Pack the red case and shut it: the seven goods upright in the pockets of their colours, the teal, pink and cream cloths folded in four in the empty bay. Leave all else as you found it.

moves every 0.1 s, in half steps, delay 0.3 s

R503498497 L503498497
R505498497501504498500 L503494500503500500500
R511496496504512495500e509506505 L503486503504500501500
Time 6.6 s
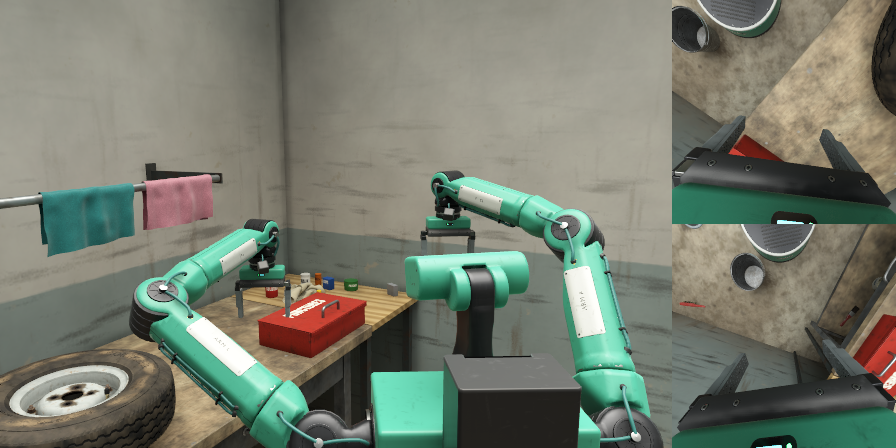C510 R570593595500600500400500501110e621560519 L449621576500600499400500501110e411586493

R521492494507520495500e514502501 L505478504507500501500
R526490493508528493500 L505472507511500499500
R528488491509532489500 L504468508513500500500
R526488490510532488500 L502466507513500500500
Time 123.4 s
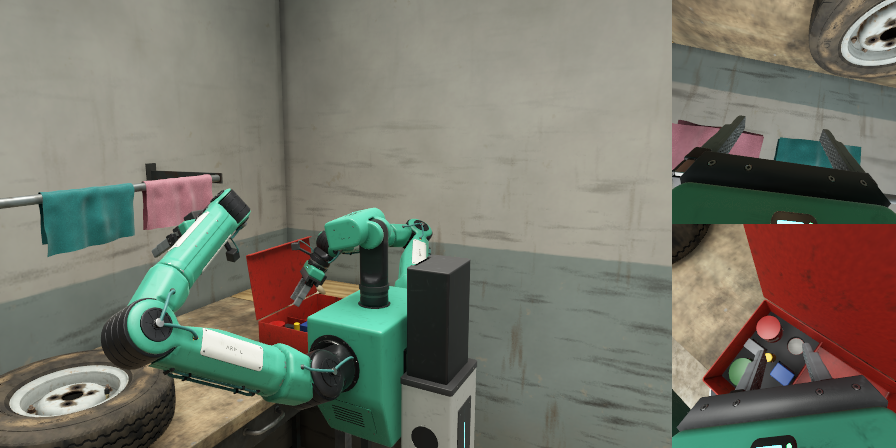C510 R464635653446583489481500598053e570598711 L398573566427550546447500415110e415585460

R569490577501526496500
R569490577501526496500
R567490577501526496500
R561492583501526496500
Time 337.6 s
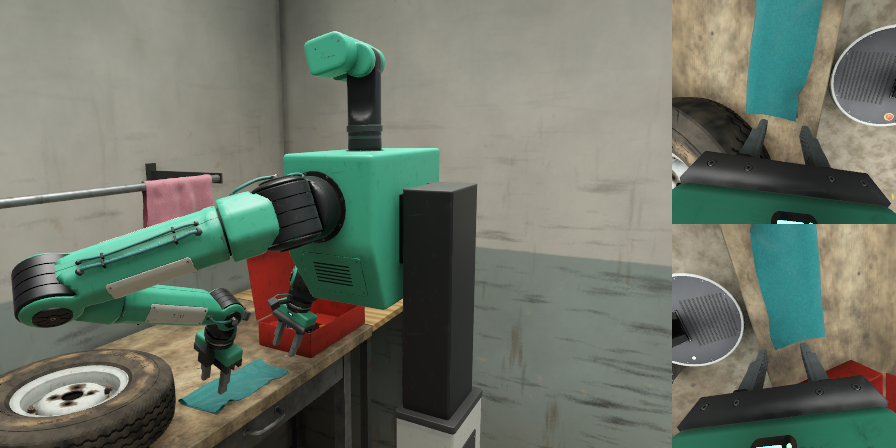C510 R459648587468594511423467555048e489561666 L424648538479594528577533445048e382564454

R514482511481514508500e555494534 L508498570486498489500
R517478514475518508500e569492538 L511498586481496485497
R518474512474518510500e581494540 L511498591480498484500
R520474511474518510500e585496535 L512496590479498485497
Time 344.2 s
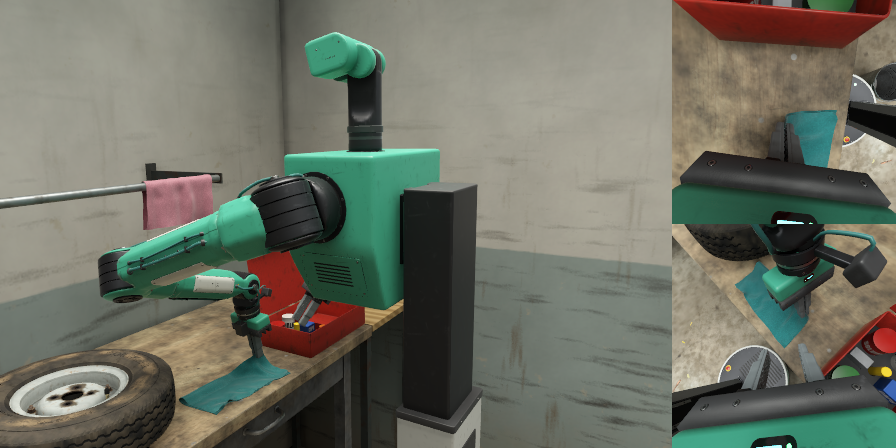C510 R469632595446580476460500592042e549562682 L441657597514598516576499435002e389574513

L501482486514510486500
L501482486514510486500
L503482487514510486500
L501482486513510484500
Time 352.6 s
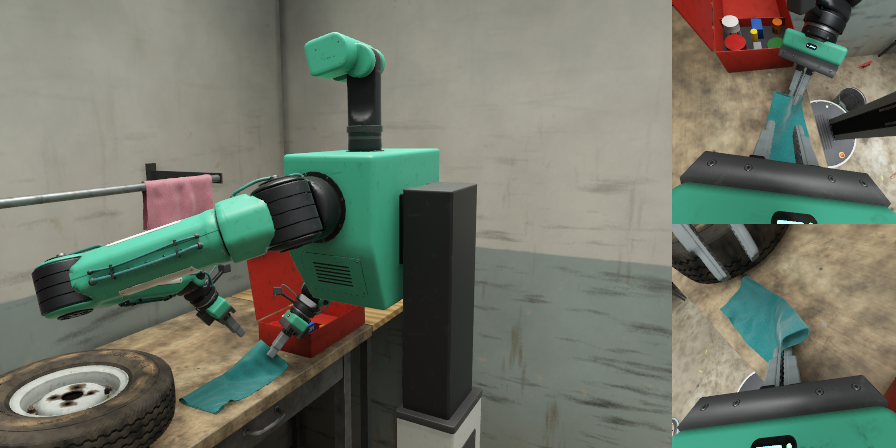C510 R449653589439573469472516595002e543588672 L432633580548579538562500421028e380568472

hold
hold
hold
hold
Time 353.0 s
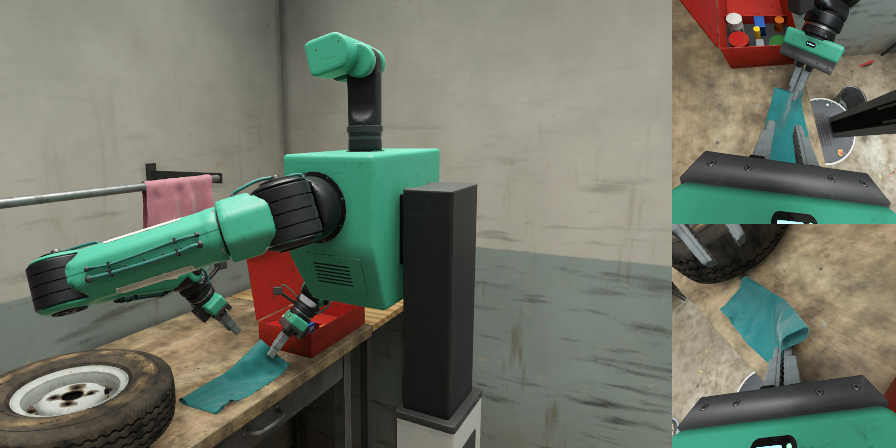C510 R449653589439573469472516595002e543588672 L430630577546580538563500423028e380565469

R500490497502502494500 L477472471495492503504
R495480496505502491500 L452446445490484510508
R491470492507502488500 L442436432490482512500
R489464491510504485500 L444438432491484511503
R489462491509504482500 L443436434490482510500e508444432
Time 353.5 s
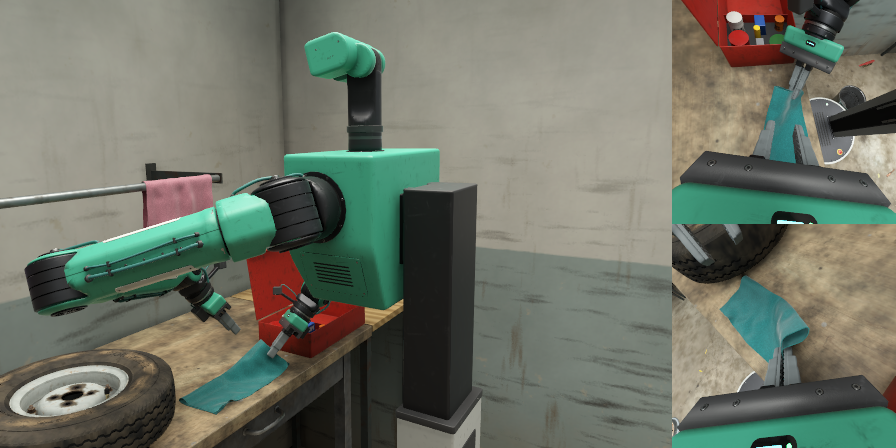C510 R449653589439574470472516595002e541587672 L430630577546581537564499423028e380563467

R489462494509504482500 L447440439488484511500e509444441
R491462495509504482500 L458452450490488510500
R494464498508502483500 L472468467493492505500
R496462499508502483500 L488482483496496502500
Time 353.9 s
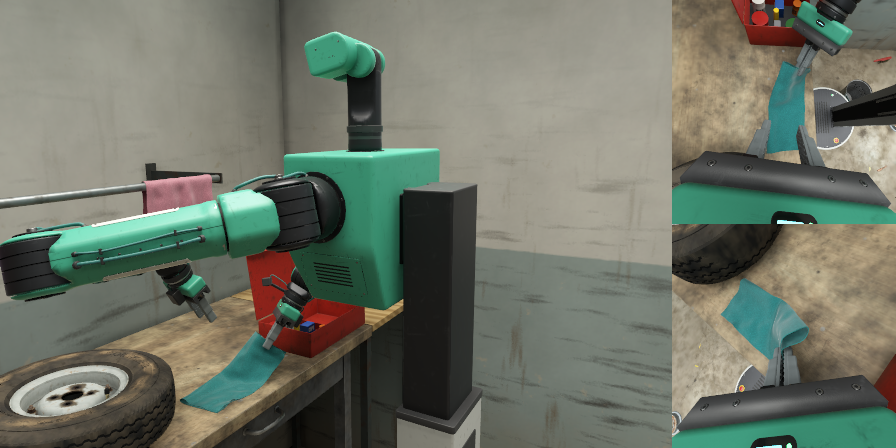C510 R446646587448582476477513596002e531585673 L415614560533587536575499434039e381551450

R496462499509502482500e444472499 L499494494499498502500
R496462499508502481500e443468498
R497464500508504481500e447470496
R499464502508504483500e451472494
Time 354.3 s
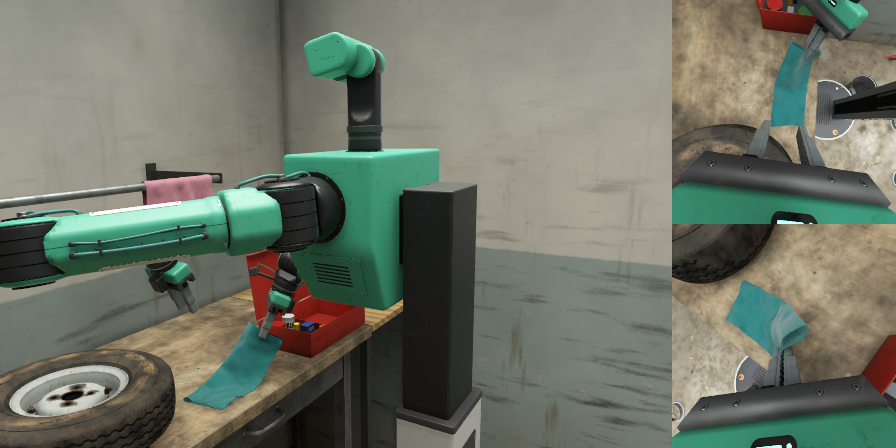C510 R444638587459590483480509598002e520581672 L408607553526591533579500439039e383545443

R499462502508502483500
R497462500508502481500 L503498500
R496462502508504481500
R497462503508504483500
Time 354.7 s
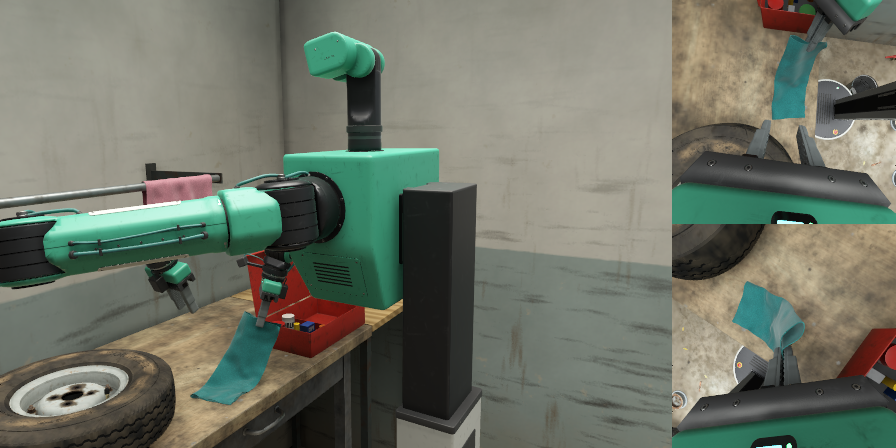C510 R443630587471595490483506598002e508574671 L408607553526591533580500439039e383545443

R500460503508502483500
R500454503507498485500
R498448506504494485500
R499446507503492487500
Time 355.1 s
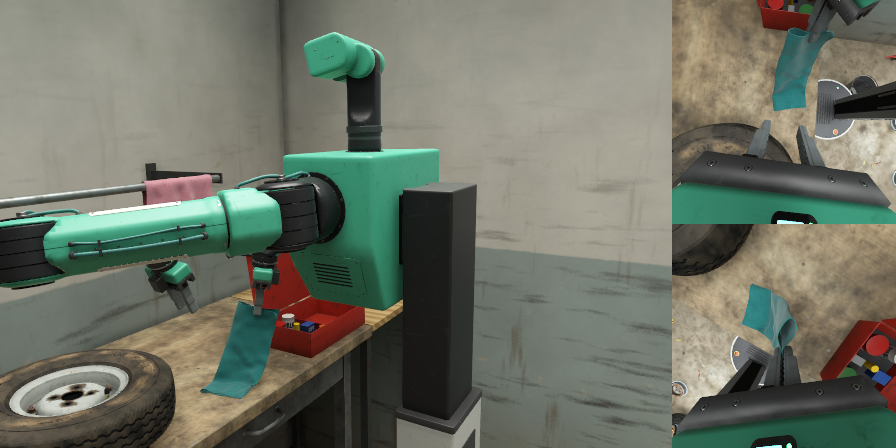C510 R442621587485599496486502599002e499568669 L408607553526591533580500439039e383545443

R501444508502490488500
R501442508502490488500
R500444510503490487500
R503450513504486488500
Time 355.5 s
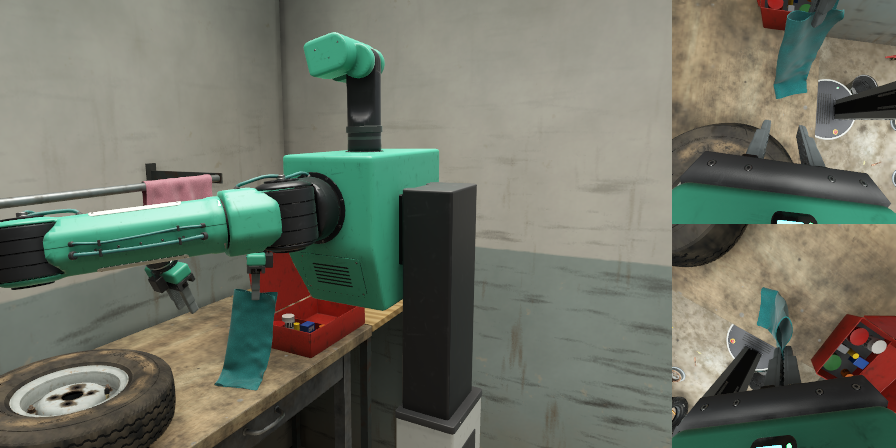C510 R442611588496600499482500598002e492561668 L408607553526591534580500439039e383545443

R504456514505482491500
R504470511502476494500
R507484508501468498500
R507490508500464500500
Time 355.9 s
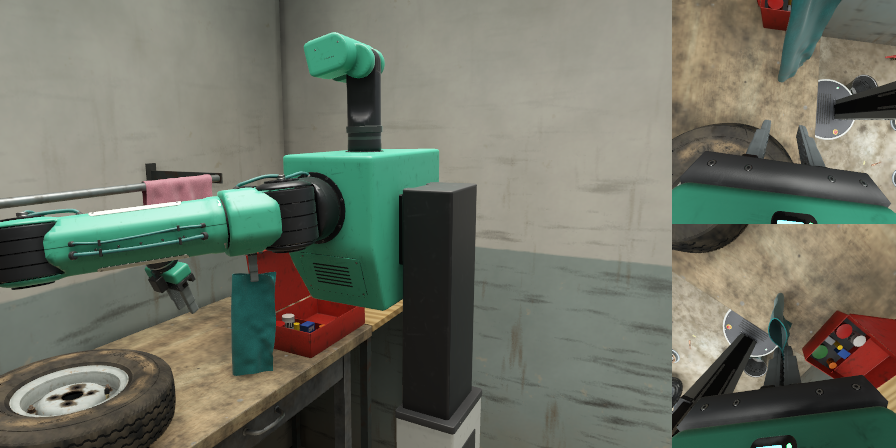C510 R441599591505600501473500596002e489553668 L408607553526591534580500439039e383545442

R504490508500464500500e505484507
R504490508500464500500e503468505
R507490508500464500500e507458508
R507490508500464500500
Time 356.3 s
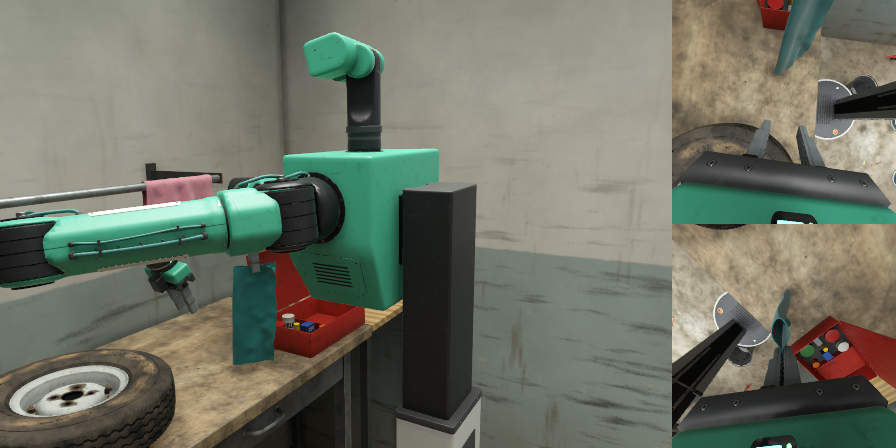C510 R442595593507600504453500588003e489550668 L408607553526591534580500439039e383545442

R505490509501464498500
R505490509501464498500
R505490509500464500500
R507490511500464500500
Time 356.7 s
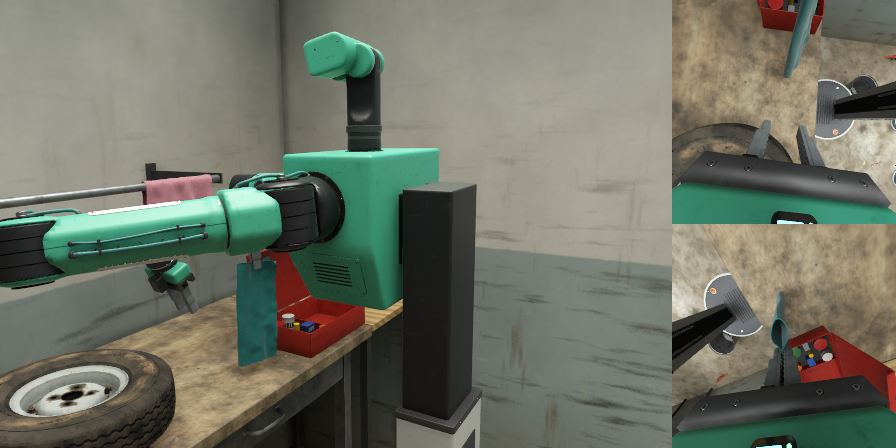C510 R442593594506600506430500572003e490543669 L408607553526591534580500439039e383545442

R507490511500464500500
R505492509500464500500
R505492509500464500500
R507492511503464500500
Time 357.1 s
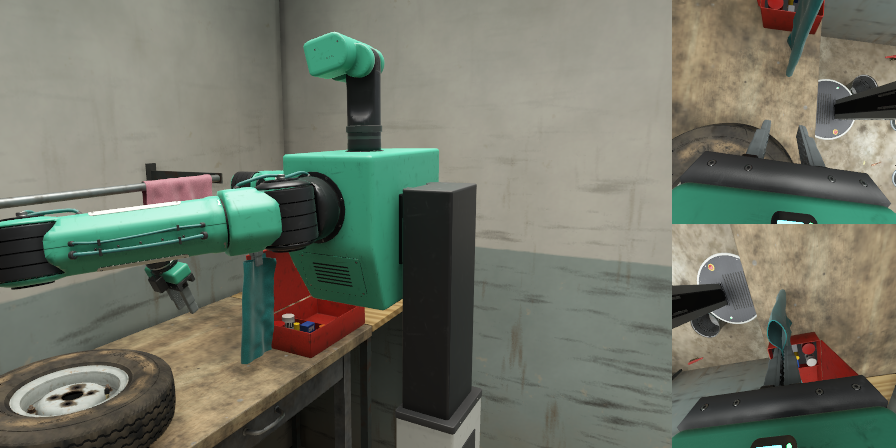C510 R443591597504600508414500550002e491542670 L408607553526591534580500439039e383545443

R507494511503464500500
R507494508500464500500
R507494508498464499500
R507494511500464500500
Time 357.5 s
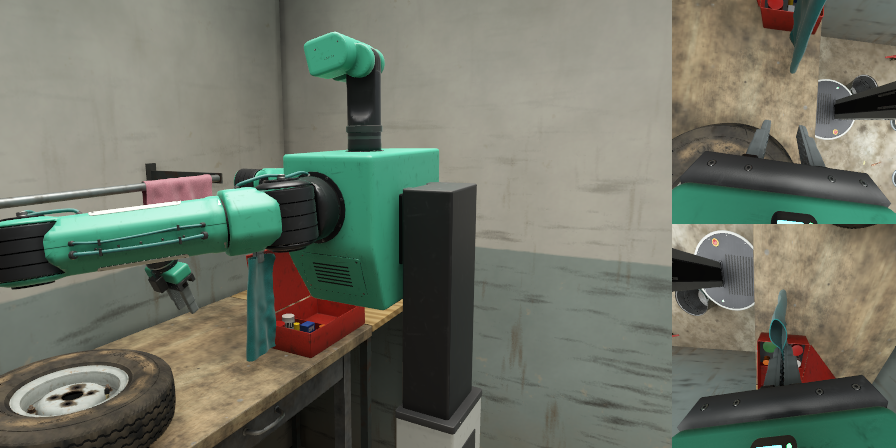C510 R443589599503600509404500528002e493541671 L408607553526591534580500439039e383545442

R507496511500464500500
R507496511500464500500
R507496511500464500500
R505496509500464500500e515492510
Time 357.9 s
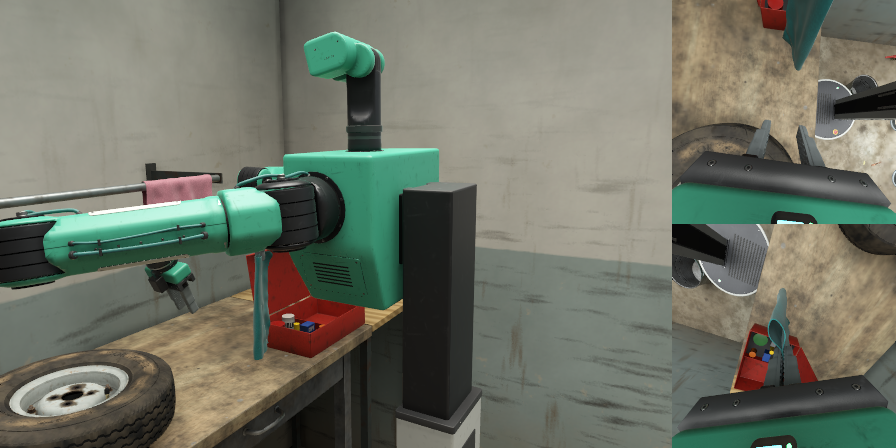C510 R444588601500600510400500497002e496540673 L408607553526591534580500439039e383545442

R507498508500464500500
R508496509500464500500
R507496511500464500500
R507498511500464500500
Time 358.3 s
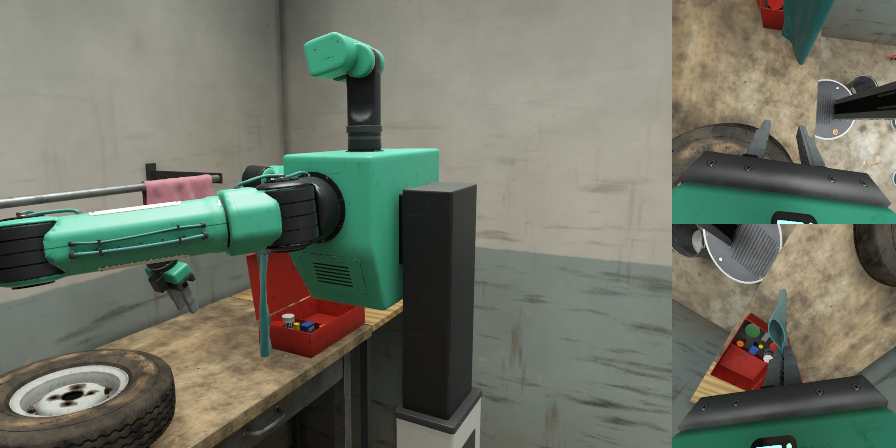C510 R445588603497600510405500470002e499540674 L408607553526591534580500439039e383545442

R507498511500464500500
R505496509500464500500
R507496508500464500500
R507498508500464500500
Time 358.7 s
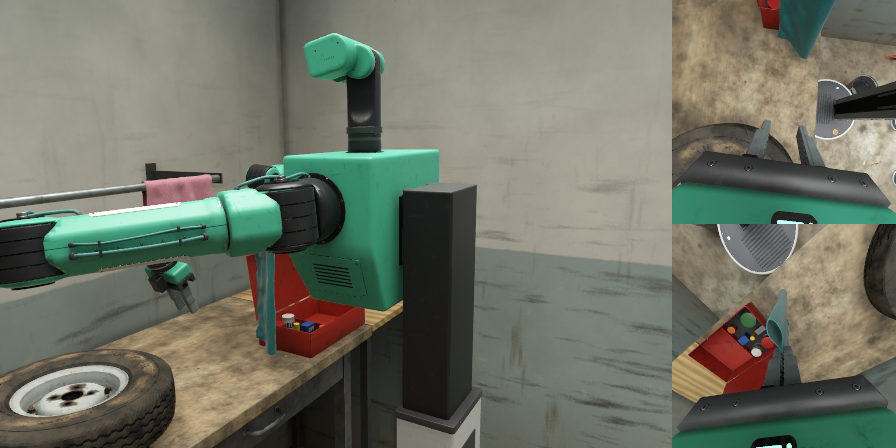C510 R446588605495600509415500448003e503539676 L408607553526591534580500439039e383545442

R508498509499466502500
R507498508500474500500
R506498505500482500500
R503498503500490500500
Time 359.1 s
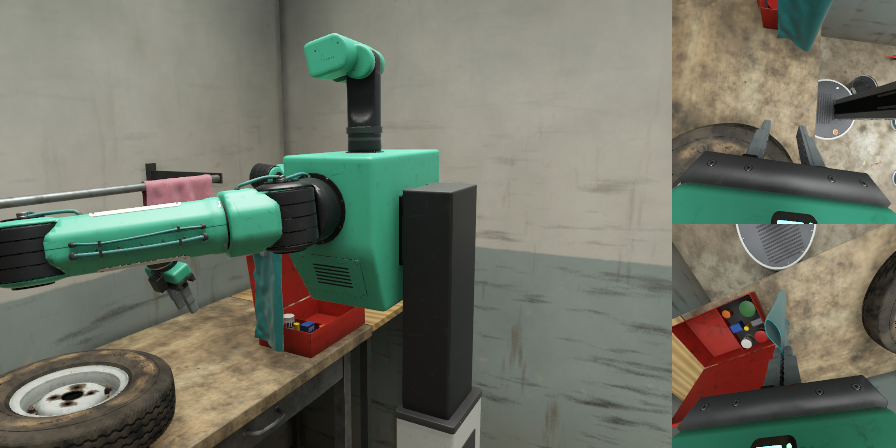C510 R447587608493600507434500424003e507540678 L408607553526591534580500439039e383545442

hold
R501498498
hold
hold
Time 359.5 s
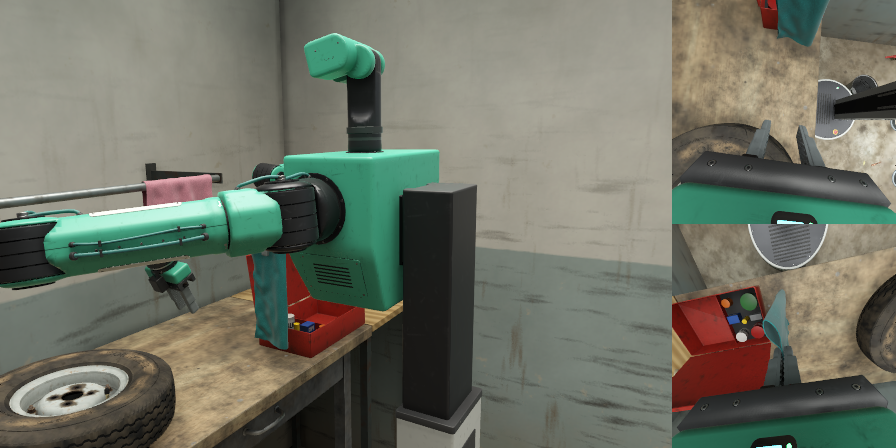C510 R447587609492600505446500416003e510540679 L408607553526591533580500439039e383545442

hold
hold
hold
R503498500
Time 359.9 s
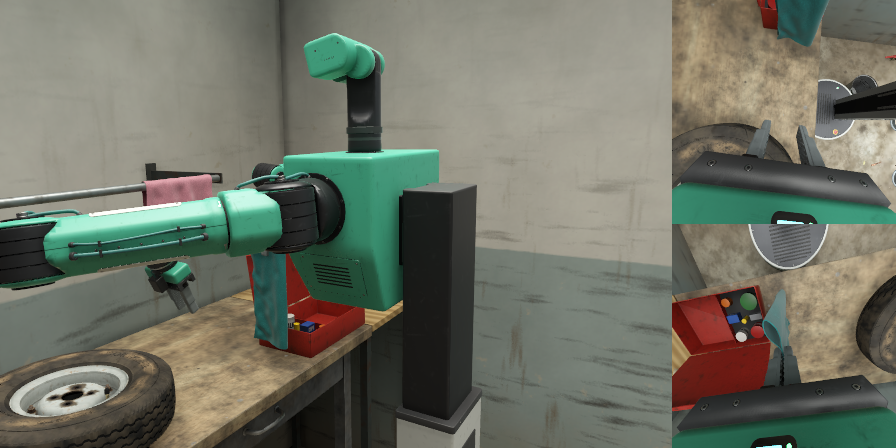C510 R447587609492600505446500416003e509540679 L408607553526591533580500439039e383545442

hold
R504498501
hold
hold
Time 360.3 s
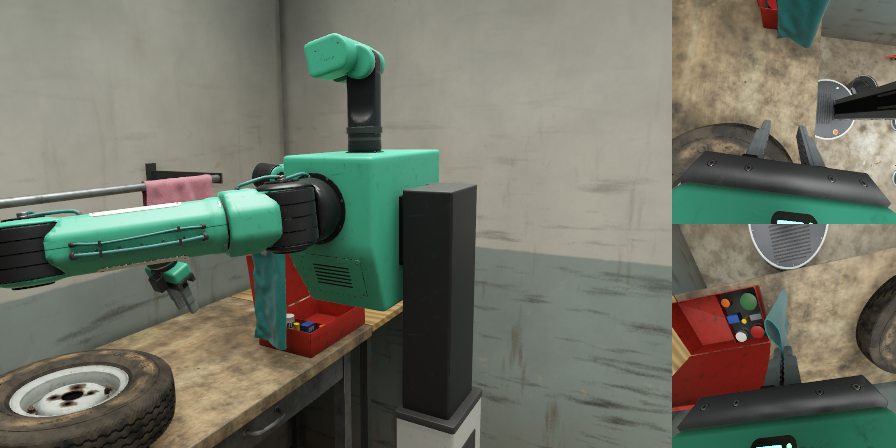C510 R447587609492600505446500416003e509540679 L408607553526591533580500439039e383545442

hold
hold
hold
hold
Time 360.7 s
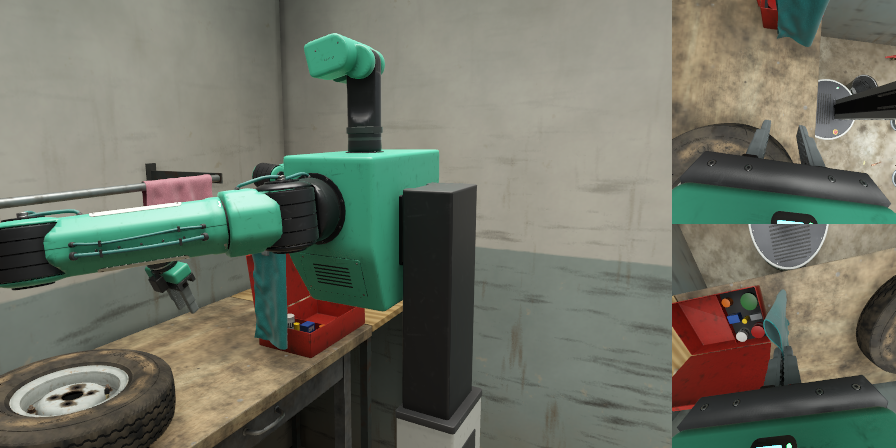C510 R448587609492600505446500416003e510540679 L408607553526591533580500439039e383545442

R510500510
R518500525499498502500
R524500540
R531502551496500502500
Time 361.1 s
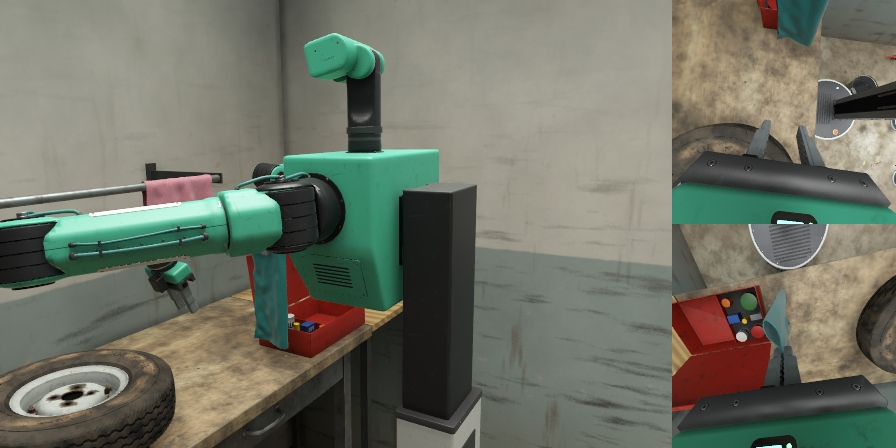C510 R447587609492600505446500416003e510540679 L408607553526591533580500439039e383545442

R534502553e576498517
R534502553499500502500
R531500551499500502500
R531502551497498500500
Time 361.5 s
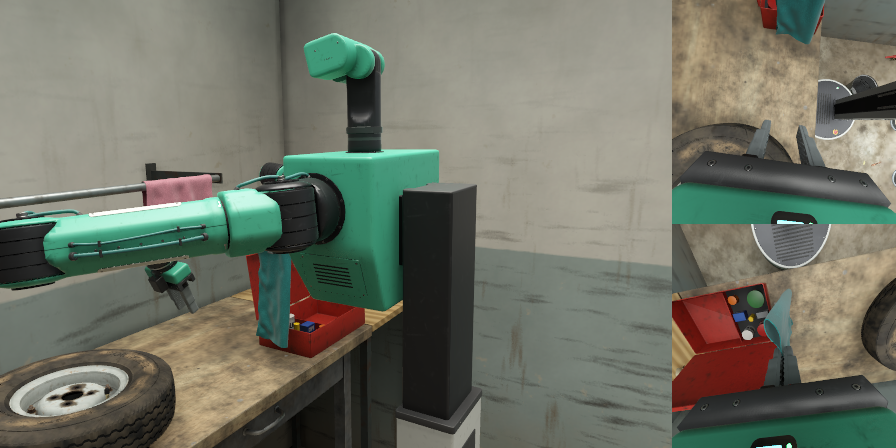C510 R452588617491600503447498415003e521541682 L408607553526591534580500439039e383545442

R531506551496498502500
R532508549
R534510548497500503500e568498496
R530512545497500503500
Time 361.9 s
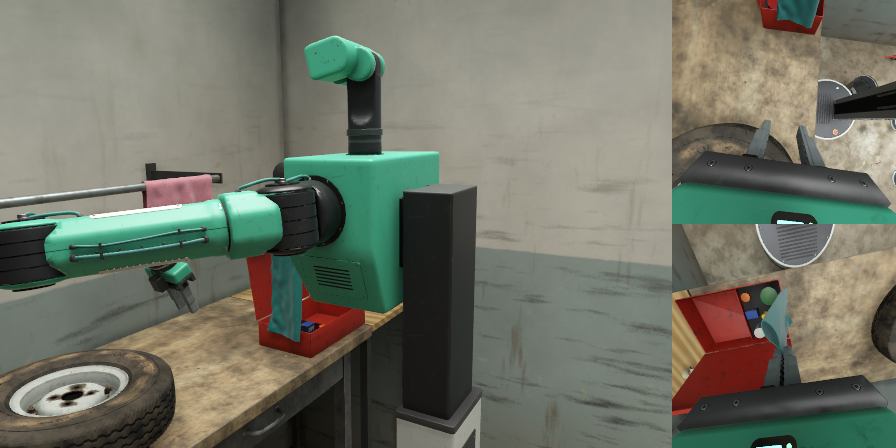C510 R458588629490599502447496415003e538541684 L408607553526591533580500439039e383546442

R530514542495500503500
R530516542495500503500
R530516542496498502500
R529516541496498502500
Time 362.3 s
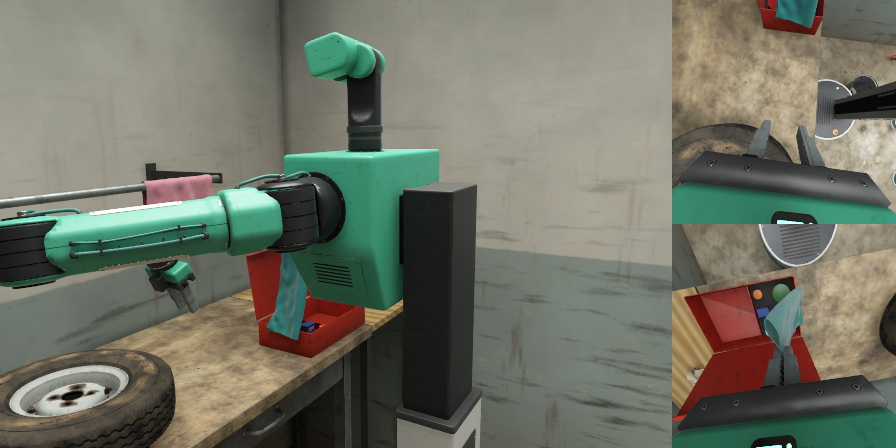C510 R465591640488599499448493415003e554541684 L408607553525591534580500439039e383545443

R529518541496500505500
R530520539496500505500
R530520537
R526522534497500500500
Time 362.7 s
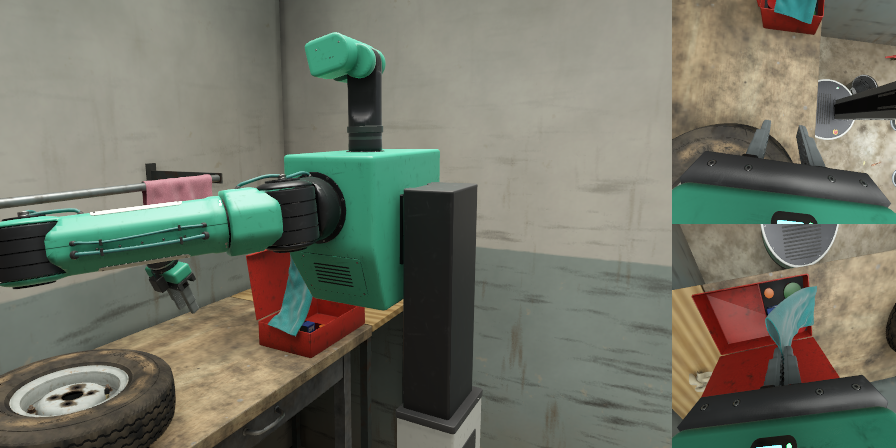C510 R471595650486599495448488415003e567542682 L408607553526591533580500439039e383545443

R524524534
R524526534499500502500
R524526534
R526524534499500502500
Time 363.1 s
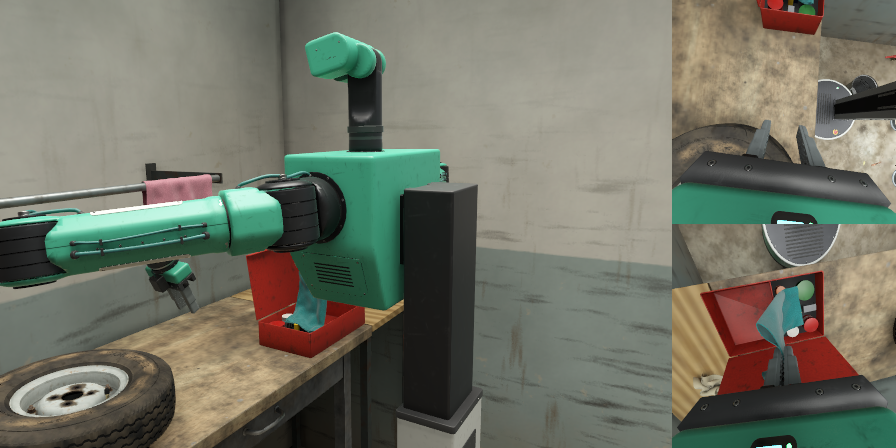C510 R477600659484598492449485416003e578542678 L408607553525591533580500439039e383545443

R525524533
R523526532499500502500
R523528532
R522528530
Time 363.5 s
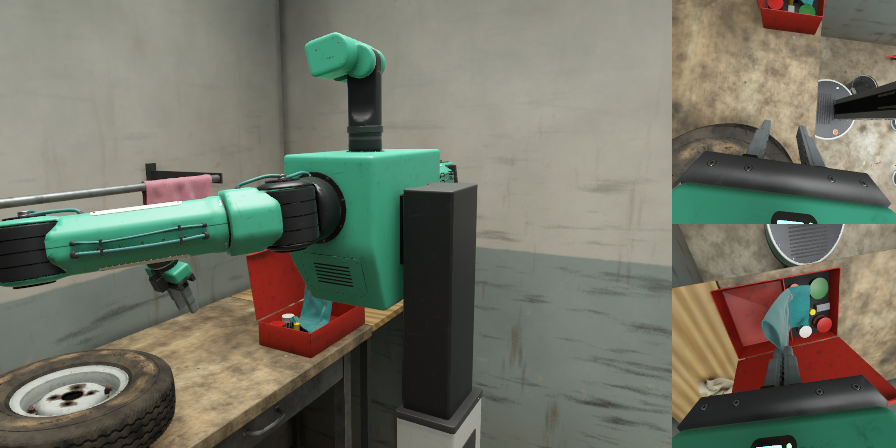C510 R482606667483598491449484416003e584542676 L408607553526591533580500439039e383545443

R521528528501500498500
R520530526
R520530526503500500500
R518530525503500500500
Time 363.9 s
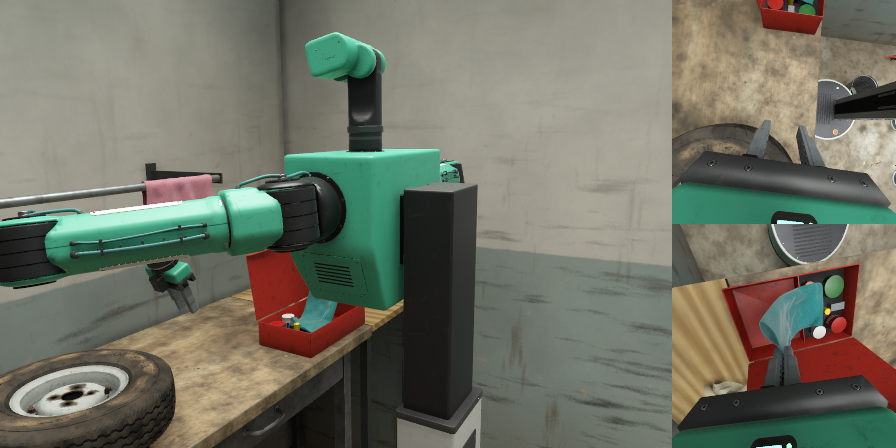C510 R486612674483598490449483416003e588542674 L408607553525591533580500439039e383545443

R520530524504500498500
R518532522
R515532520504500498500
R513530516505500497500
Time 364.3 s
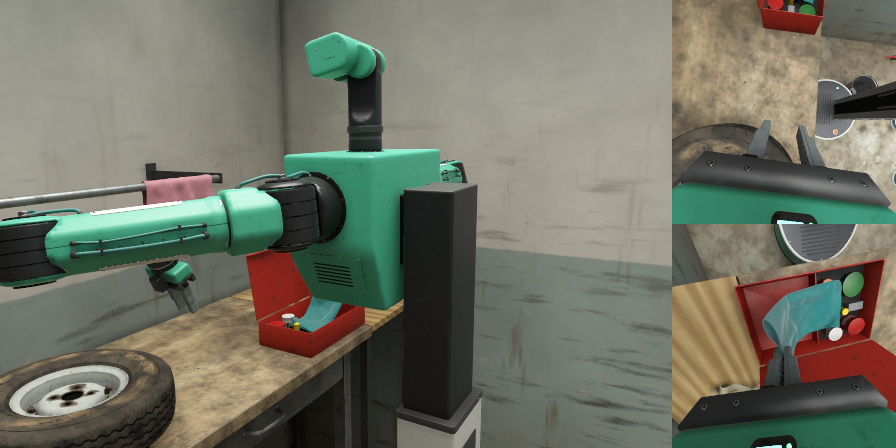C510 R490619681484598492449484416003e589542673 L408607553525591533580500439039e383545443

R511530512505500497500
R510532510505500497500
R508532509505500497500
R508530509507500498500
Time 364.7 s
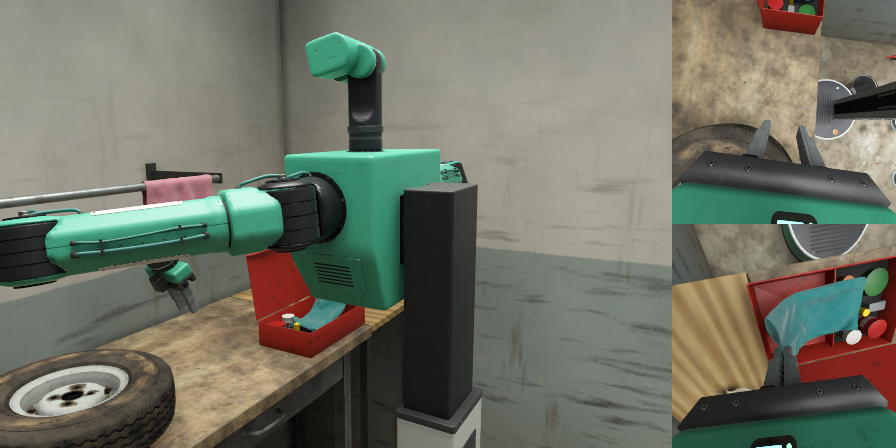C510 R493626685485599494448487415003e589542673 L408607553525591533580500439039e383545443

R507522508507500498500
R505514504
R503506500501500498500
hold
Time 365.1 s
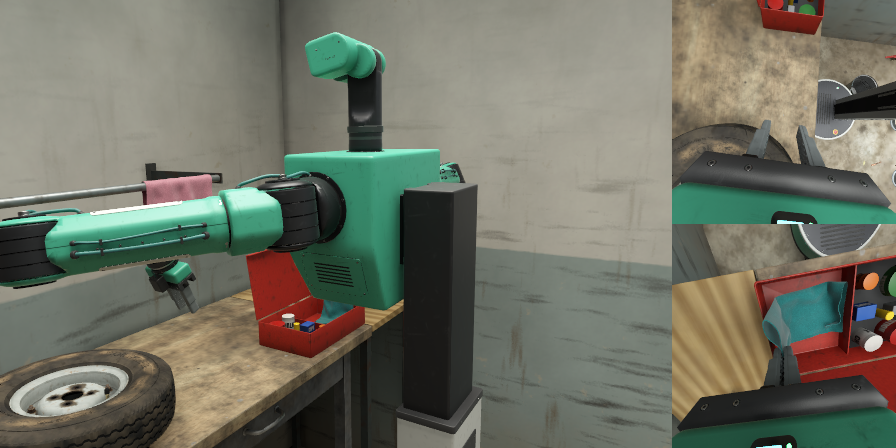C510 R495634688488599499448493415003e587544674 L408607553525591533580500439039e383545443

hold
hold
hold
hold
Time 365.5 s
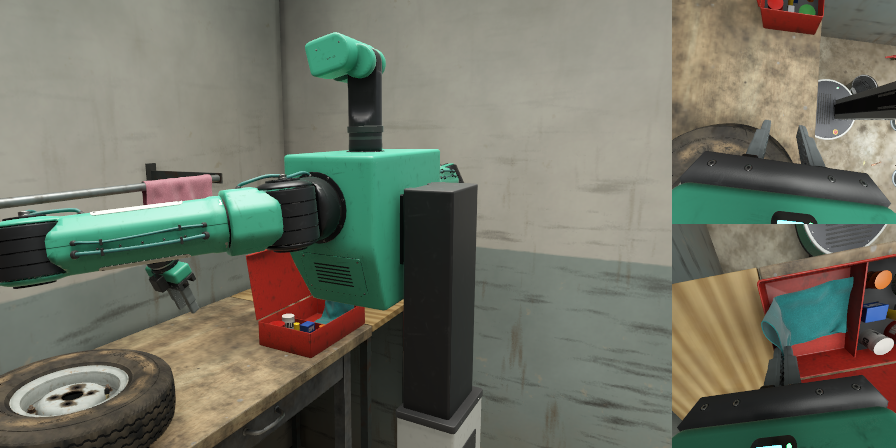C510 R496637689489599500448495415003e586544675 L408607553525591533580500439039e383545443

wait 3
R501498496
hold
hold
R500498497
hold
R501498498
R503498503501502498500
R508500506505502497500
R508502509508500496500
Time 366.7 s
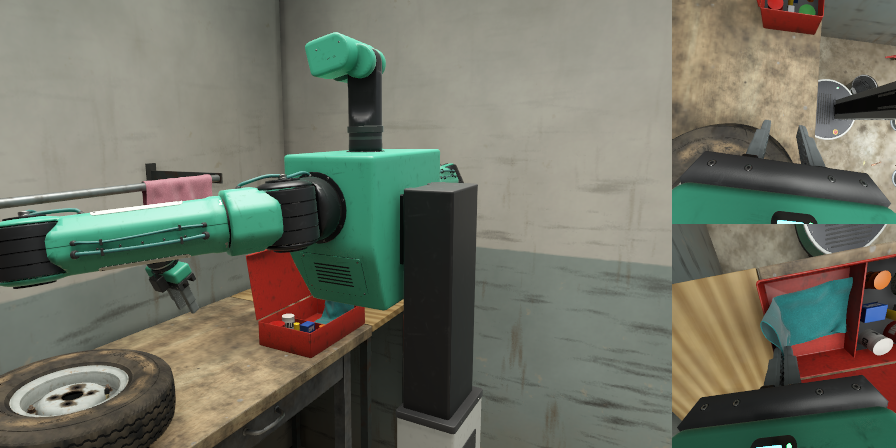C510 R496637689489599500448495415003e586545675 L408607553525591533580500439039e383545443

R508506509509502495500
R503512500509502495500
R494518488511502493500e476508511
R491522482511504493500e472508513
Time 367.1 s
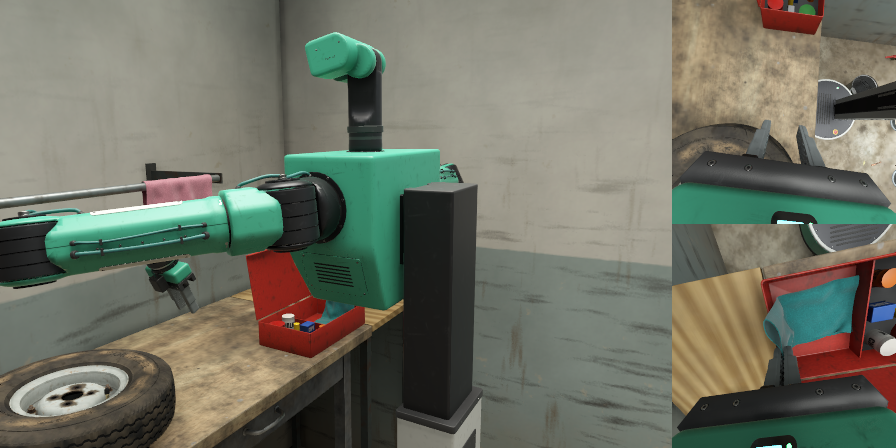C510 R496637690491600503447497415003e586545675 L408607553525591533580500439039e383545443

R491520480511504493500
R489520476511502493500
R487520472509502495500
R485520470509504495500
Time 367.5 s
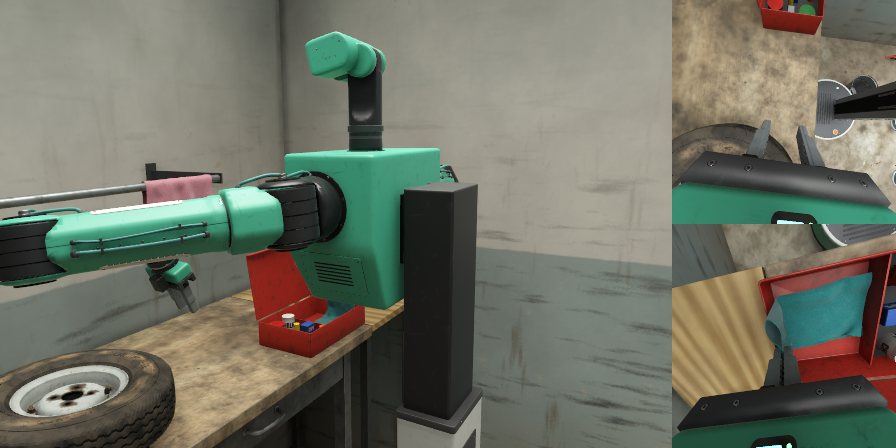C510 R496641690495599510445506416003e582546676 L408607553525591533580500439039e383545443

R485518470511504493500
R485518470508502493500
R485518470505502497500
R487518469
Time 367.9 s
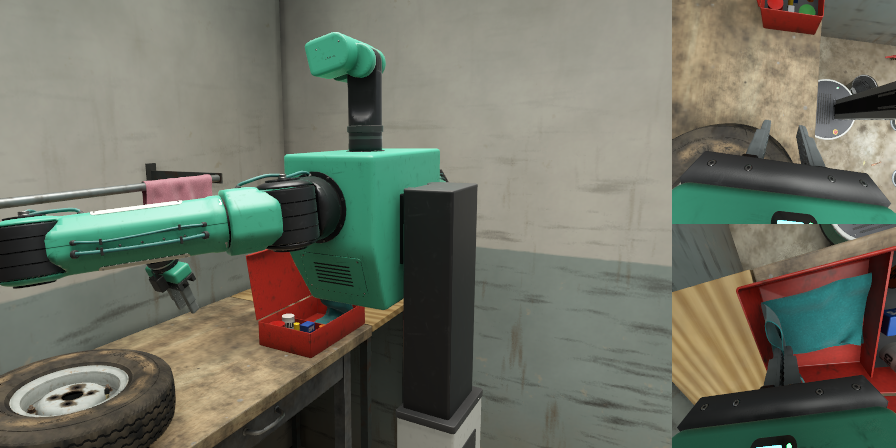C510 R493646684501598518443515419003e576550678 L408607553525591533580500439039e383545443

R485518467
R485518467500502500500
R485518467
R484518469496502502500
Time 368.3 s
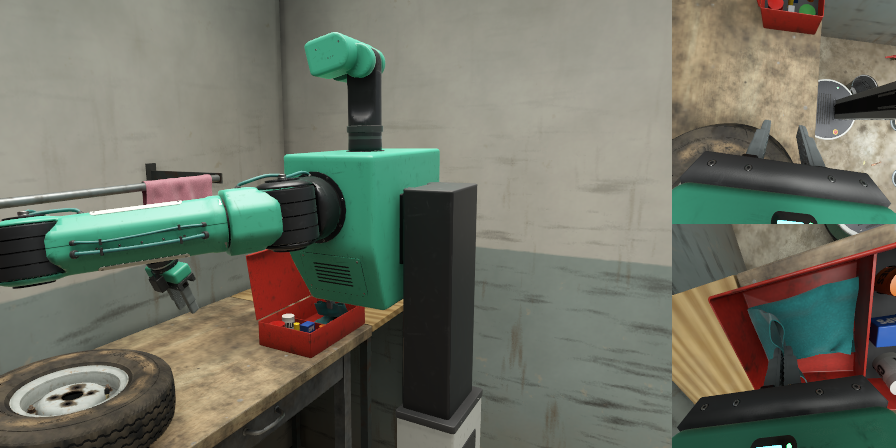C510 R490651678504597522443521421003e569554680 L408607553526591533580500439039e383545443

R484518469493502505500
R485516467492500507500
R487514469492500507500
R490510477492502507500
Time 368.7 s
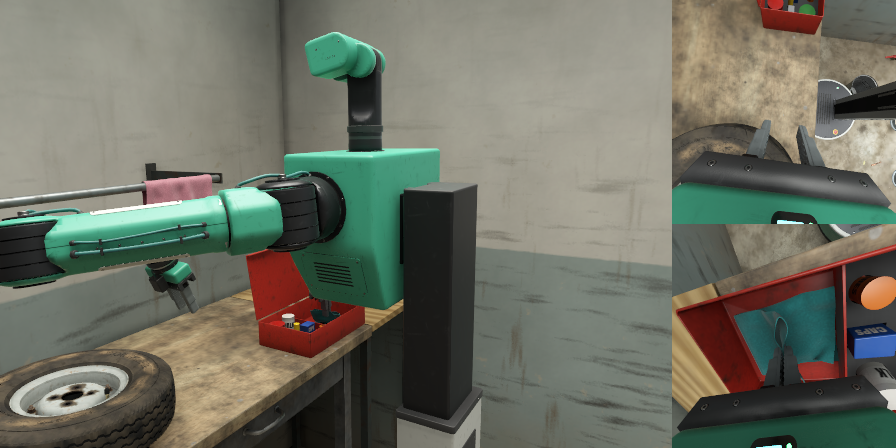C510 R486655671504598521441519421003e564558681 L408607553525591533580500439039e383545443

R493508484
R498504490497500503500
R499500494
R501498498500500500500
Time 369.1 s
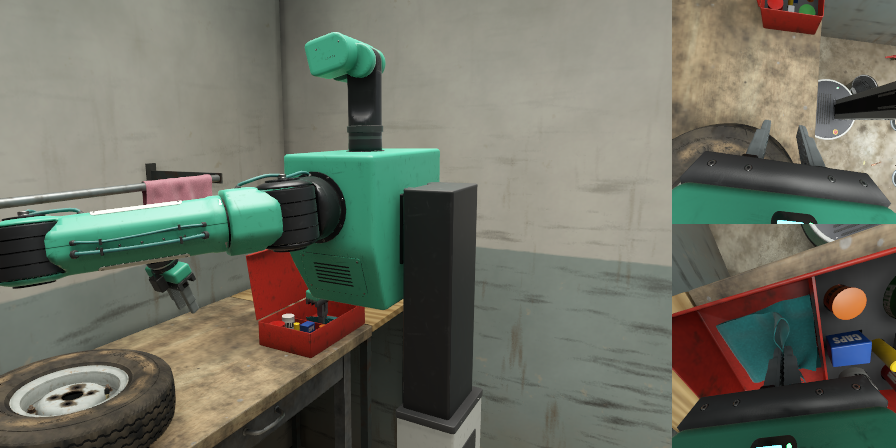C510 R483658665500599516440513421003e562560680 L408607553525591533580500439039e383545443

hold
hold
hold
hold
R499500494
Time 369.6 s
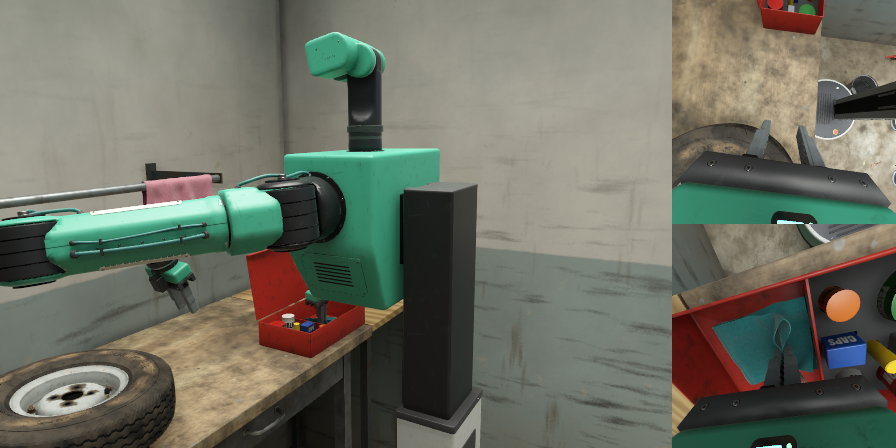C510 R482659664498599514440510421003e562560680 L408607553525591533580500439039e383545443

R499502492500500500510
R502502491500500500507
R502500494500500500512
R501500496
hold
R501498498
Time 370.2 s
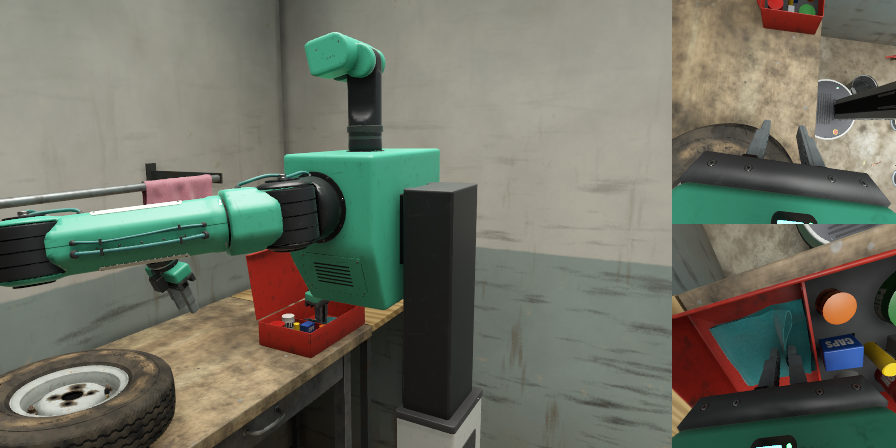C510 R482660663499599514440510421013e561561680 L408607553526591533580500439039e383545443

hold
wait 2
R501492498
R500486497
R498478496
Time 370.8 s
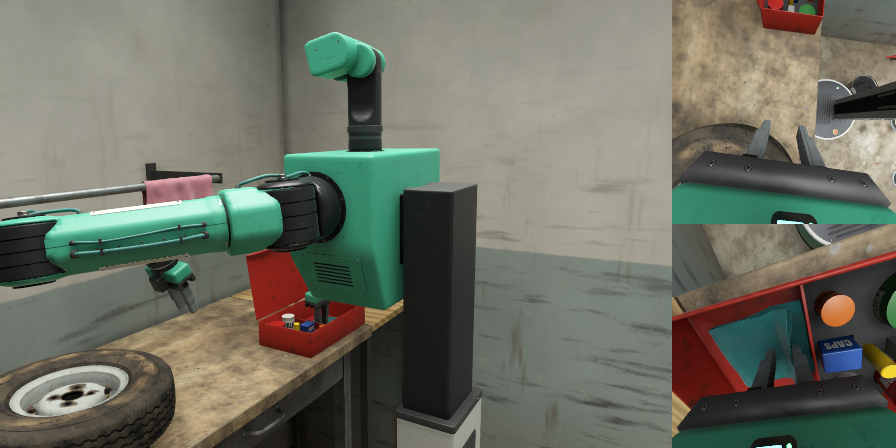C510 R482660663499599514440510421024e561561680 L408607553526591533580500439039e383545443

R499472494
R499466492
R498460493
R498450496
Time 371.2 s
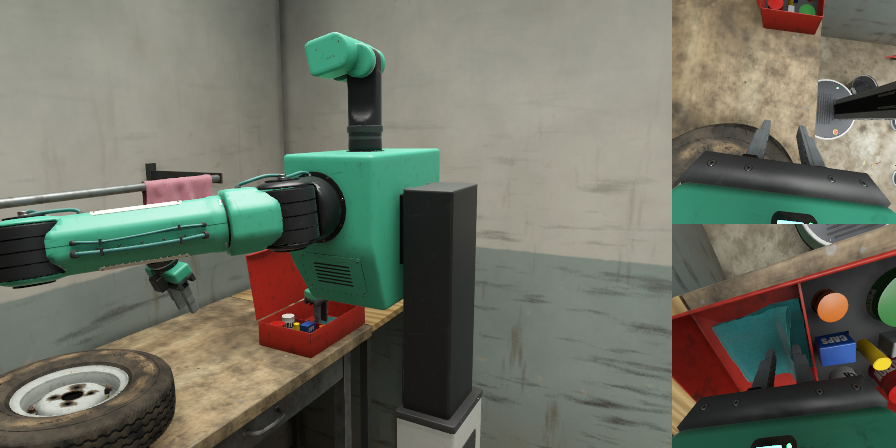C510 R482657662498599514440510421024e562560680 L408607553526591533580500439039e383545443

R501444498e506476502
R503438503
R505434507
R510436510
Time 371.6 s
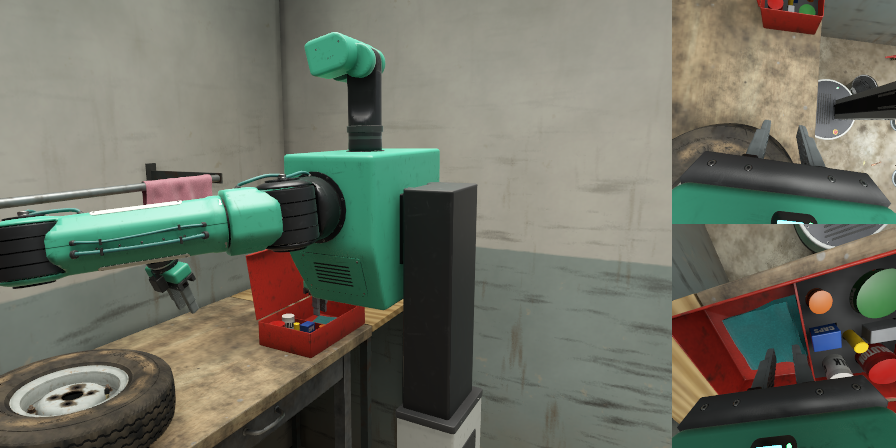C510 R481649661498599514440510421024e564557681 L408607553526591533580500439039e383545443

R511444512
R507466508
hold
hold
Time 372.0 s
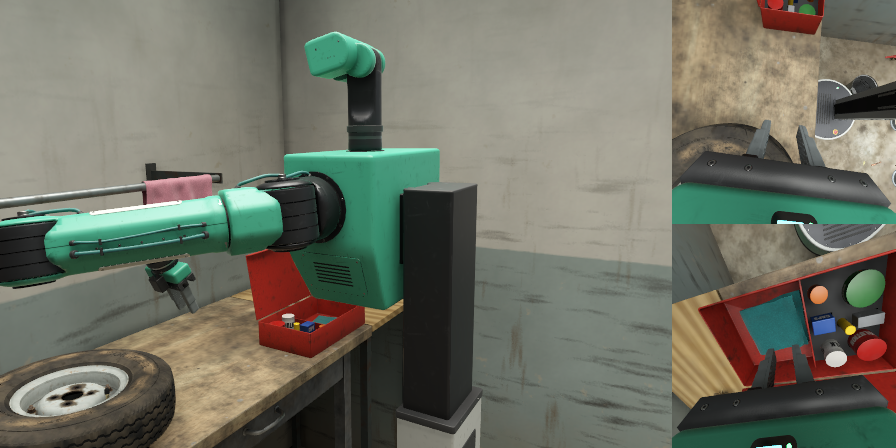C510 R483634663498599514440510421024e568551681 L408607553526591533580500439039e383545443

R500498497
hold
hold
hold
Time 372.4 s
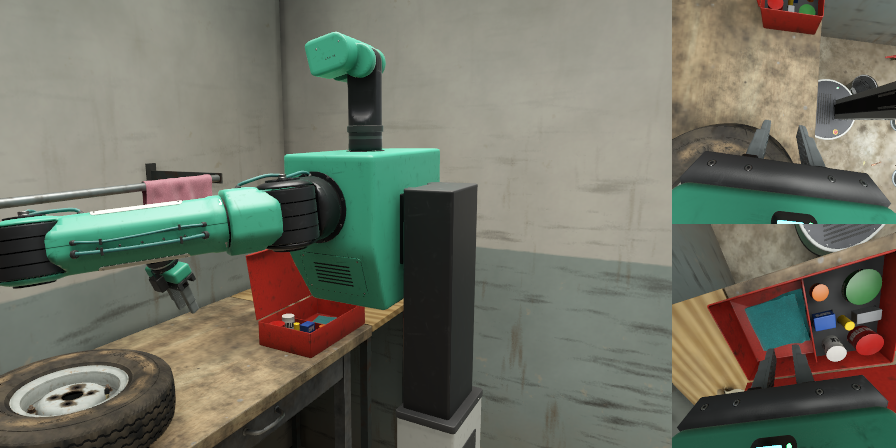C510 R483631664499599514440510421024e570550680 L408607553526591533580500439039e383545443

hold
R498474496497506500503 L499480502
R495448491494512501508 L499460504499498502503
R491422485494518501500 L498440506
R489406481492522501505 L498428509497498500500
R488398483492524501500 L497424510497498500500
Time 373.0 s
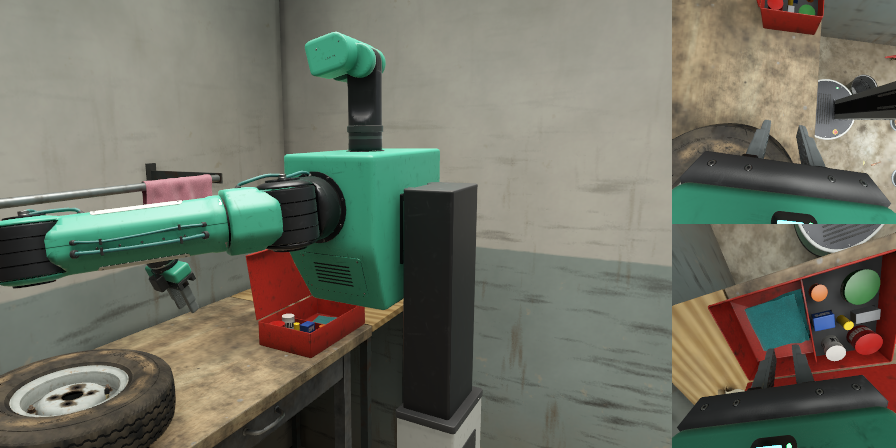C510 R483629664499599513439510421027e570549680 L408606553526591533580500439039e383544443

R487398482492524501505 L497424510499498502500
R485398480490524500500e479476506 L497422510499498502500e496460520
R482398481490524500500e472474509 L497422510497498503503
R475402477490526500500 L497422513
